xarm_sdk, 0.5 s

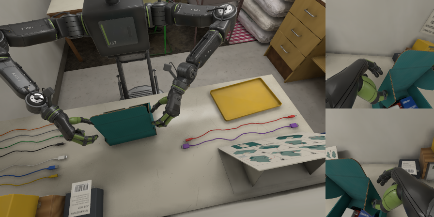R 559 -147 173, -4 78 -62, 100 5 -1, 44, tips 15 17 124, 23 77 125, 7 77 125, -10 40 66, -21 39 59. L 546 99 174, 4 -79 -62, -100 -5 0, 43, tips 14 -18 124, 23 -76 126, 6 -77 125, -10 -40 65, -22 -39 59. Base. Camera 870 105 755, -52 5 -85, 17 98 -5
right.set_servo_cartesian([559.0, -147.0, 173.3, -179.5, -51.6, 92.5])
right.set_gripper_position(392)
right.move_thumb(14.7, 17.4, 124.4)
right.move_index(23.2, 76.8, 125.1)
right.move_middle(6.6, 76.6, 125.1)
right.move_ring(-9.6, 39.9, 65.6)
right.move_little(-21.5, 38.7, 59.4)
left.set_servo_cartesian([545.6, 99.0, 174.2, 179.9, -52.0, -87.1])
left.set_gripper_position(384)
left.move_thumb(14.3, -18.0, 124.2)
left.move_index(23.3, -76.1, 125.7)
left.move_middle(6.0, -76.7, 125.2)
left.move_ring(-10.0, -40.2, 65.4)
left.move_little(-21.6, -39.0, 59.1)
base.move(0.0, 0.0, 0.0)

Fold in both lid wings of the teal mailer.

right.set_servo_cartesian([557.8, -108.1, 173.2, -179.6, -51.6, 92.6])
right.set_gripper_position(0)
right.move_thumb(16.7, 46.6, 117.5)
right.move_index(22.3, 59.0, 122.4)
right.move_middle(5.8, 59.0, 121.0)
right.move_ring(-9.5, 39.9, 60.6)
right.move_little(-20.6, 39.2, 55.4)
left.set_servo_cartesian([548.6, 60.2, 175.0, 179.9, -52.5, -86.6])
left.set_gripper_position(15)
left.move_thumb(16.9, -44.3, 118.0)
left.move_index(22.4, -59.8, 122.5)
left.move_middle(6.0, -60.6, 121.6)
left.move_ring(-9.9, -40.2, 61.0)
left.move_little(-20.3, -39.6, 55.7)
base.move(0.1, 0.0, 0.0)
